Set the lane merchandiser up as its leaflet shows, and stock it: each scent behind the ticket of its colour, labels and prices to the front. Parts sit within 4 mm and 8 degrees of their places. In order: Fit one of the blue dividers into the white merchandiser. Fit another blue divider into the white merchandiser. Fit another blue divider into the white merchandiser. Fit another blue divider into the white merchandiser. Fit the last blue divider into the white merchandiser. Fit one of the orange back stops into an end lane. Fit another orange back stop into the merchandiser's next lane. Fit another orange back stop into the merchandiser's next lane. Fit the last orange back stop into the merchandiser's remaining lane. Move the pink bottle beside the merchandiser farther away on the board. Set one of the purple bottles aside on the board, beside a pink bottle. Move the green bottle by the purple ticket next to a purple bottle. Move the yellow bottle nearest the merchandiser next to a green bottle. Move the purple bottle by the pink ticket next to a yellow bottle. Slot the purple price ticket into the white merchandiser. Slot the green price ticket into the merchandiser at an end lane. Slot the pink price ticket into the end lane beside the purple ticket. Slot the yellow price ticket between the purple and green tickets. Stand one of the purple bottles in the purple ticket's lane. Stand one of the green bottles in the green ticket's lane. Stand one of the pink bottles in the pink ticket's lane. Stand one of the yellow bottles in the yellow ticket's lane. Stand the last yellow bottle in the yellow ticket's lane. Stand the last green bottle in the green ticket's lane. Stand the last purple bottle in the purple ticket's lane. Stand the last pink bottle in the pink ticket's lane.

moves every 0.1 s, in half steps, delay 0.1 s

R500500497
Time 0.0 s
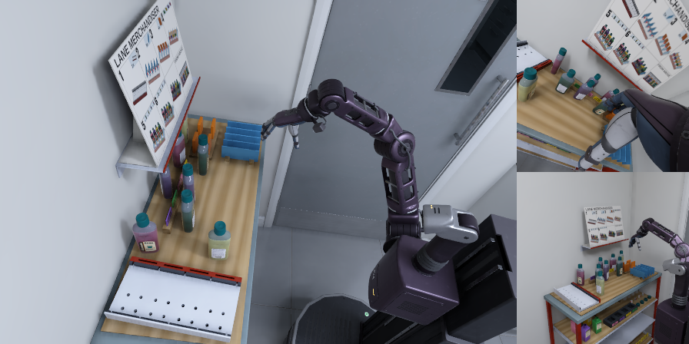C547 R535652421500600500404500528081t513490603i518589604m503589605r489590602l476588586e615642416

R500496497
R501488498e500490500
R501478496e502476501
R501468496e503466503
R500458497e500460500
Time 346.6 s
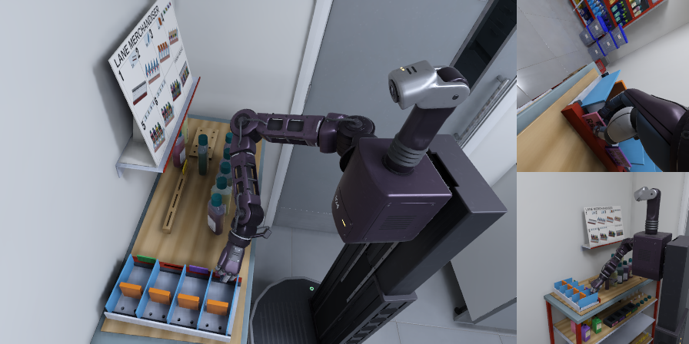C547 R502724352469595500490497401004t512531604i520547605m504547605r492536547l481535542e511653435

Rt500493500i500508500m501508500r500499505l500499502
Ri500505500r500499504l501498505
Rr500499506l500499502
Rl501498503
Rr500499504l501499502
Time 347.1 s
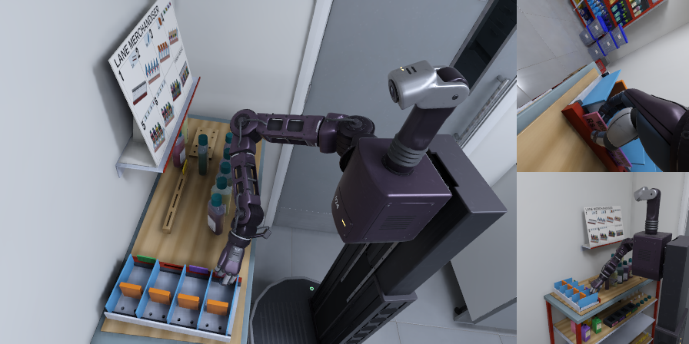C547 R502724352469595500490496401020t512523604i520556605m505556605r492534552l482533546e511653435

Rr500500502l501499502
hold
Rr500500501l500500501
R500494497
R500486497
R500472497l500501501
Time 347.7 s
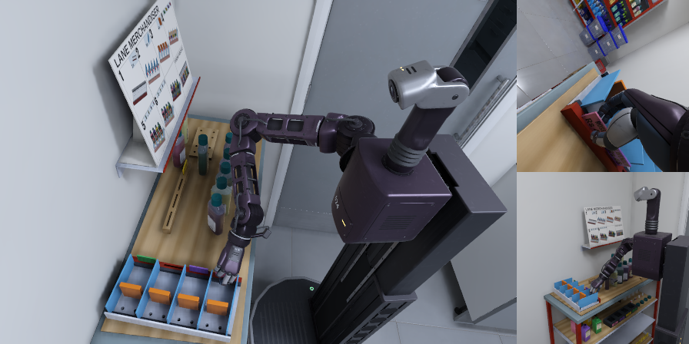C547 R502722352469595500490496401020t512523604i520556605m505556605r492534556l482532549e511652435

R500462500
R495462512500510500500
R489470522501520498500e503478518
R484476531503526497500
R482478534503530497500
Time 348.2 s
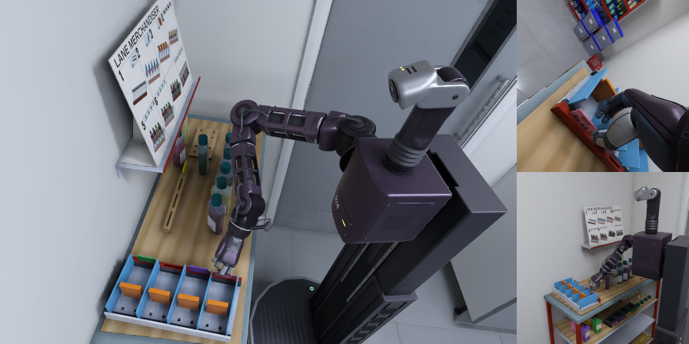C547 R500714357470595504478497403020t512523604i520556605m505556605r492534556l482533550e511646439

R476480535503532497500
R472482534503534497500
R466488532503534497500
R459494531501534498500
R453496529500534500500
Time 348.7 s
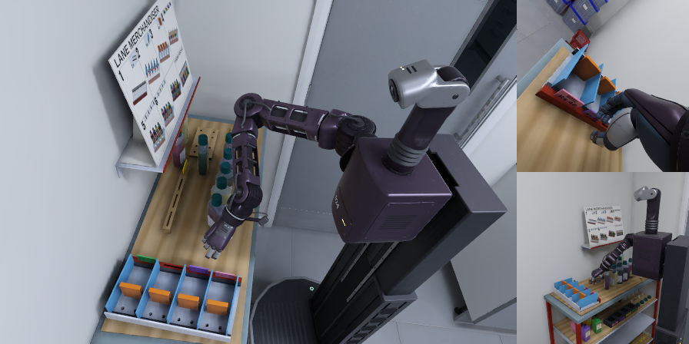C547 R491710367476596514449500414020t512523604i520556605m505556605r492534556l482533550e514645444

R451498527500534500500
R450498526500534500500e498496499
R447498526500534500500
R446498528500534500500
R447498529500536500500
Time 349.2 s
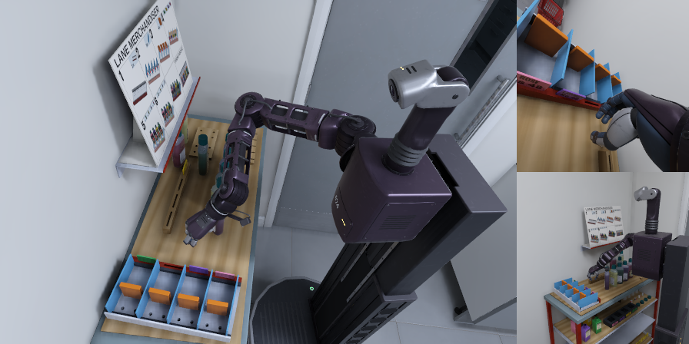C547 R477710375482596520425500434020t512523604i520556605m505556605r492534556l482533550e514645444

R449496528500534500500
R450496529500534500500
R450498529499534502500
R451500534502534501500
R455500548502534501500e498494499
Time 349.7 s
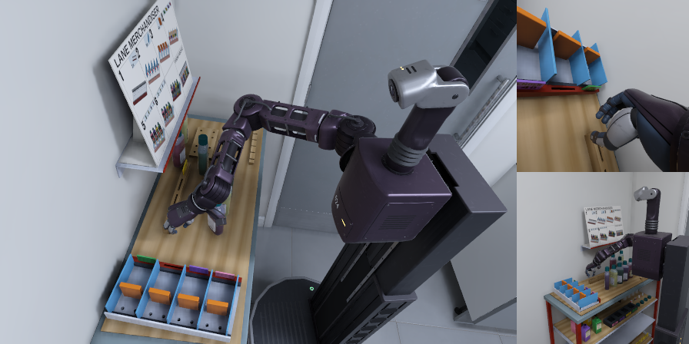C547 R463709383490597524408500462020t512523604i520556605m505556605r492534556l482533550e513645442

R461502563502534501500e504494511
R475504578502530501500e514496527
R486504589502526501500
R494502591502524501500
R498502590503522500500
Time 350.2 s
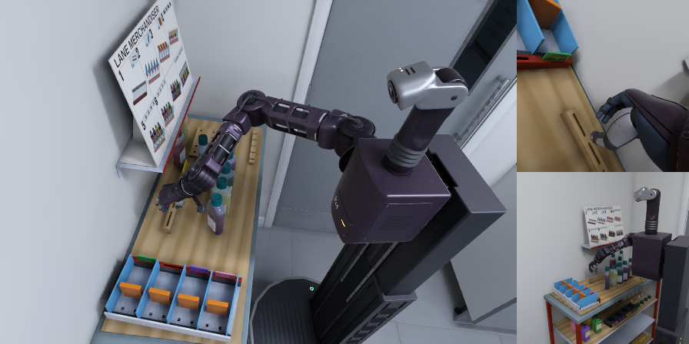C547 R457711405496596527401500488020t512523604i520556605m505556605r492534556l482533550e517644449

R500504591503520500500
R499506592503520500500e529492537
R499506592504518501500e527492533
R499508592504516501500e529494531
R504510589504512501500
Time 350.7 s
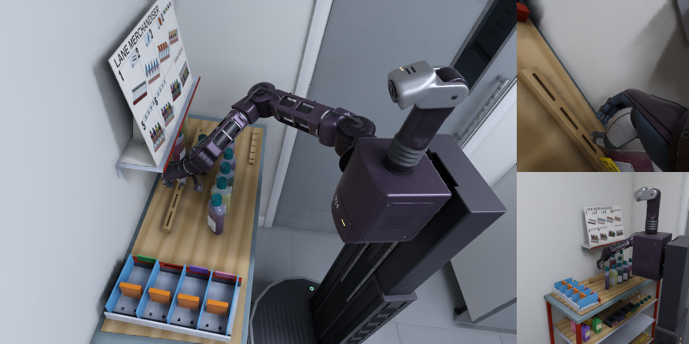C547 R456712430501596529400500505020t512523604i520556605m505556605r492534556l482533550e524643459

R507512586506510499500
R508516574506506499500
R507516563504502501500
R506514549504500501500
R507512539
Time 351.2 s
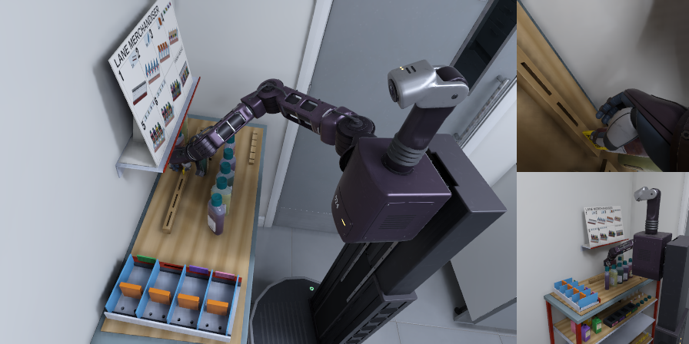C547 R458717449503594533400500510020t512523604i520556605m505556605r492534556l482533550e531644465

R505512528503500500500
R505514519
R504516511
R504518508
R502516507
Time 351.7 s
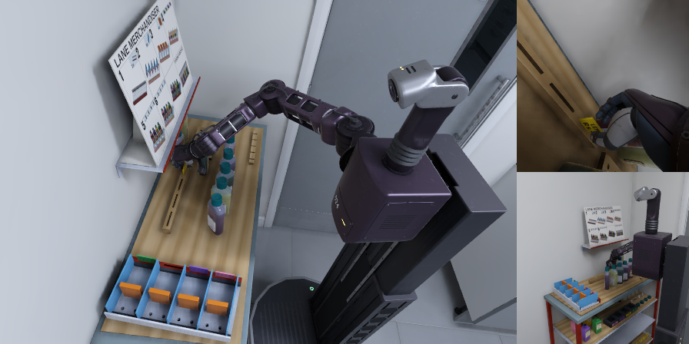C547 R458721455503594534400500510020t512523604i520556605m505556605r492534556l482533550e532645465

R501512506
R502506501
hold
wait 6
Rt500504500i500495500m500496500
hold
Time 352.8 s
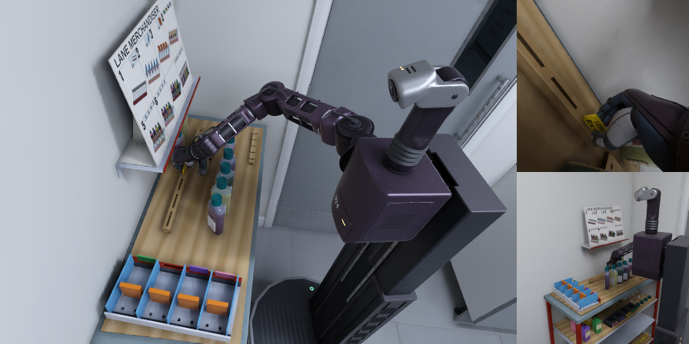C547 R458723456503594534400500510020t512523604i520556605m505556605r492534556l482533550e532646465

Ri500495500m500496500
R501498498t500503500i500495500m500496500
Rt500503500i500495500m500496500
Ri500495500m500496500
Rt500503500i500495500m500496500
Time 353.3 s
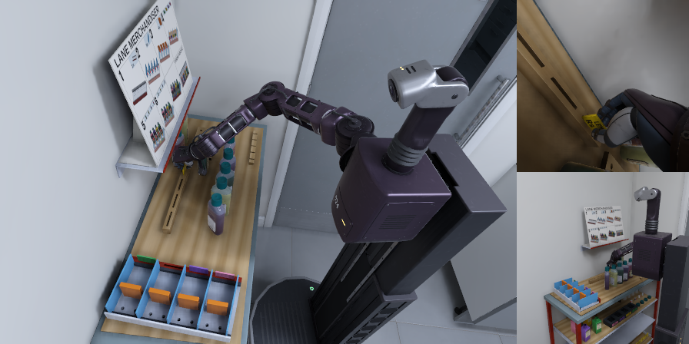C547 R458723456503594534400500510007t512528604i520548605m505549605r492534556l482533550e532646465

Rt500503501i500495500m500496501
Rt500503501m500496501
Rt500499500i500499499m500495500
Rt501504498i499496498m500499498r500500499
Rt501510496i498495498m500498497r500500498l500500498
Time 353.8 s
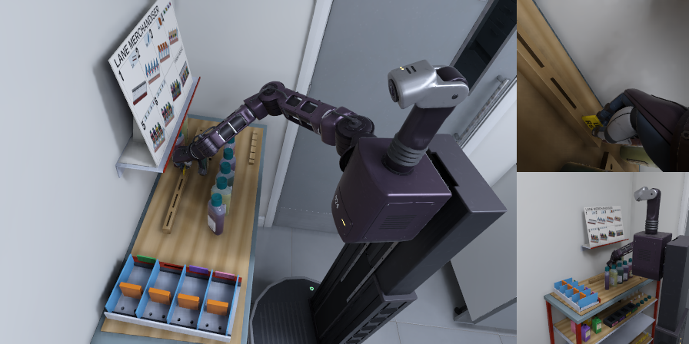C547 R458723456503594534400500510002t512529605i520544606m505544606r492534556l482533550e532646465

Rt501514495i498494498m500498497r500500497
Rt501512496
Ri498493497m499496498r500500498l501500498
R501496498r500500498
R501494498r500500498l501500498
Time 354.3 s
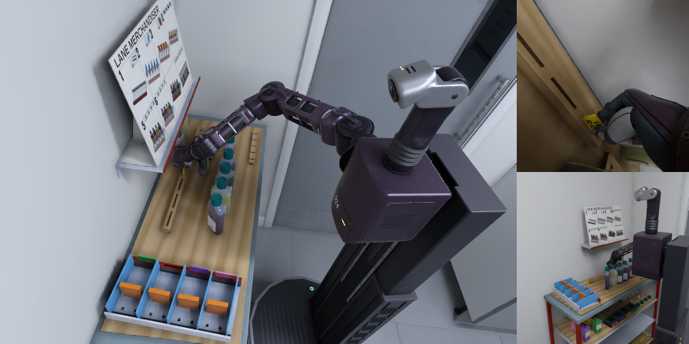C547 R458723456503594534400500510000t513532604i520544606m505545604r492534552l483533547e532646465

R501490498m500496499r500500498l500500498
R503486497
R504482498r500500498l500500498e502486504
R503482500
R501482496
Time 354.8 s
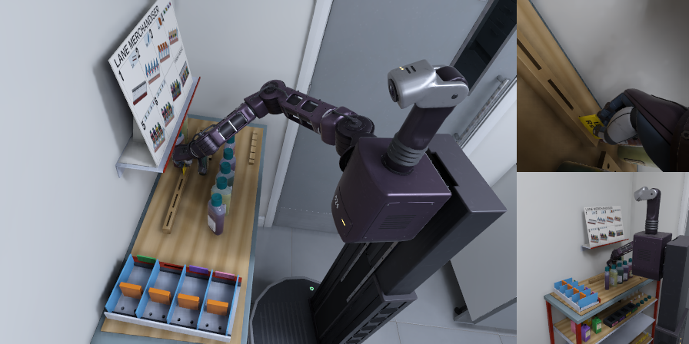C547 R458720456503594534400500510000t512532604i520544605m505544605r492534550l483533545e533644466

R501478486r500501498l500501499
R501476470497500500500
R501482452
R499486432497498500500
R497486419494498501500r499501499l500501499
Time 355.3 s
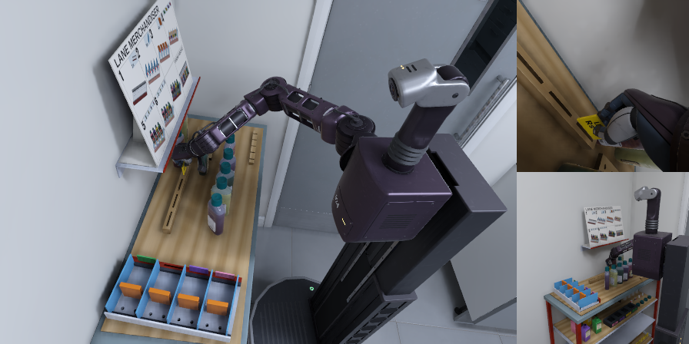C547 R458715449503594533400500509000t512532604i520543605m505545605r492534548l482534543e531643465

R497488412494496501500e469500474
R498490405496492499500e466500469
R500490406496490499500e467502468
R501492405497488500500
R500494406497486500500
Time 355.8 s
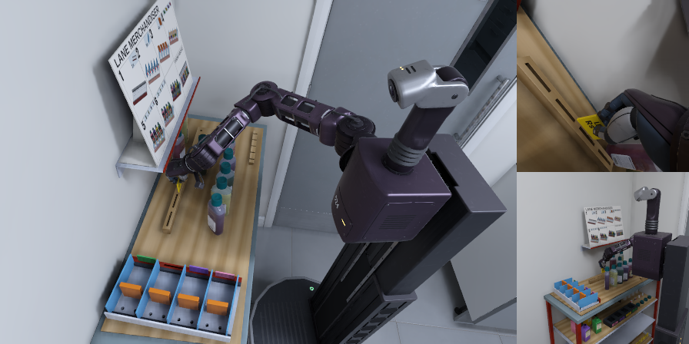C547 R457712425501596528400500503000t512532604i520543605m505545605r491535547l482535543e522644456

R500496406497484500500
R501496405497482500500
R501494405497482500500e467502455
R503494409497478500500e470498457
R507494420497472500500
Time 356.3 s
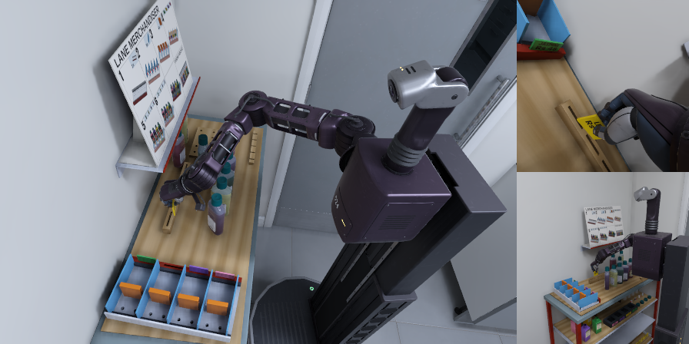C547 R457711400496596526401500487000t512532604i520543605m505545605r491535547l482535543e514645445

R511496436496468499500
R511500455497468497500
R513502469497468497500
R510500475496466499500
R510500475496466499500
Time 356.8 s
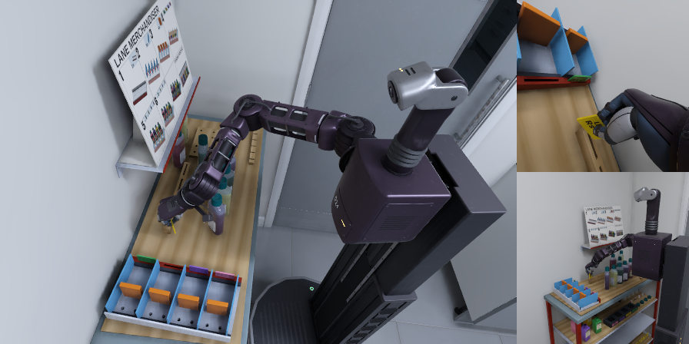C547 R459712386491597522409501459000t512532604i520543605m505545605r491535547l482535543e513645443

R510500472497466497500
R511500471497466497500e497488497
R511502471496466499500e497486497
R511502471496466499500e495490496
R512502473497468497500
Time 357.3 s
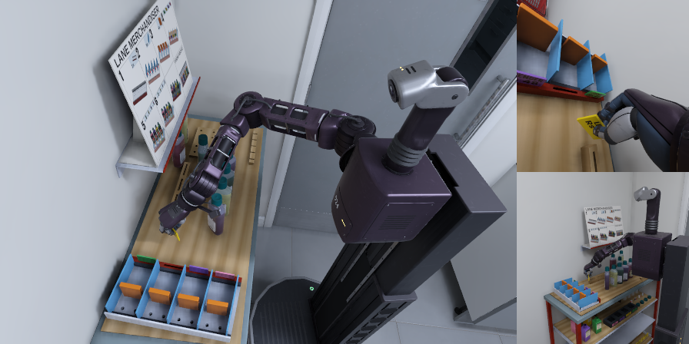C547 R461712379487598515426500433000t512532604i520543605m505545605r491535547l482535543e512643443

R512502473498468499500
R510502472497466500500
R510502469499466502500
R507506470502466504500
R507508470502468504500
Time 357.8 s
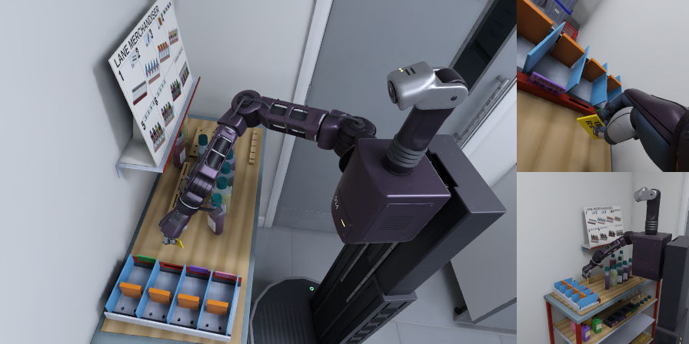C547 R463713371483598509450499413000t512532604i520543605m505545605r491535547l482535543e510640439

R509508471502468504500
R507506472503468505500
R506504474502470507500
R505504475501472506500
R505504478502476504500e496504486
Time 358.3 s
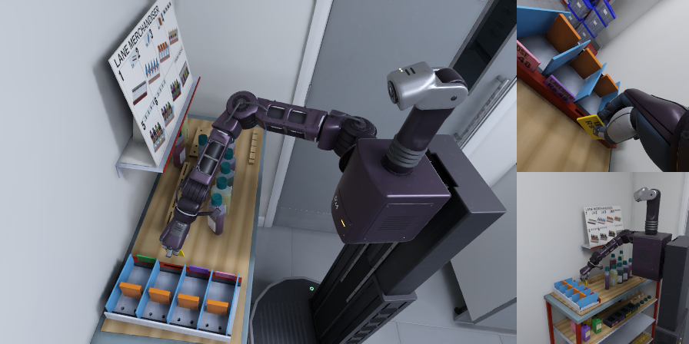C547 R464715364476597505477499403000t512532604i520543605m505545605r491535547l482535543e507637432

R504506483502484507500e498512490
R504510485501490508500
R503510484501492508500
R503508487502494507500
R503506490502498507500
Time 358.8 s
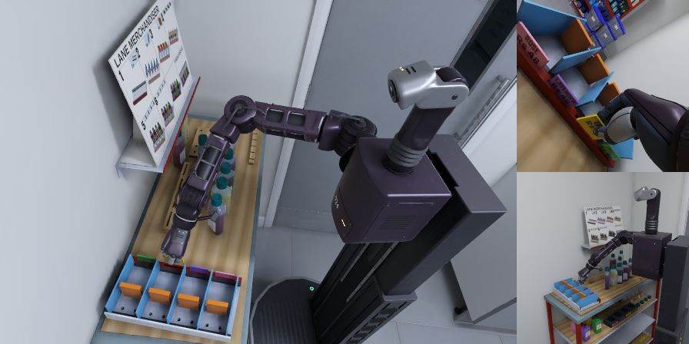C547 R464717360470595502490499401000t512532604i520543605m505545605r491535547l482535543e506639430

R504504493501498506500
R502502494499498504500
hold
hold
hold
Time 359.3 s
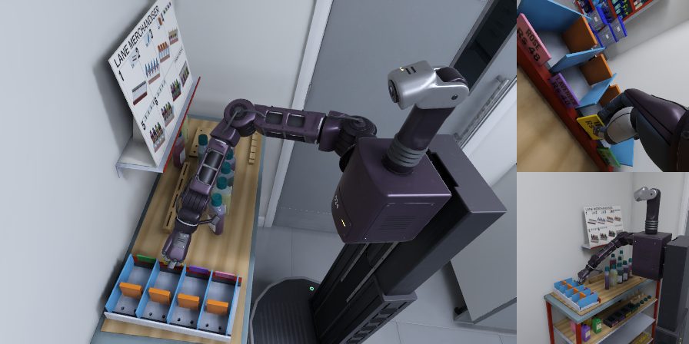C547 R464718359466594502491499400000t512532604i520543605m505545605r491535547l482535543e506641430

hold
R501500498500502500500
R501500498499504502500
R501500498497504503500
R501500498496506502500
R503502500494506501500
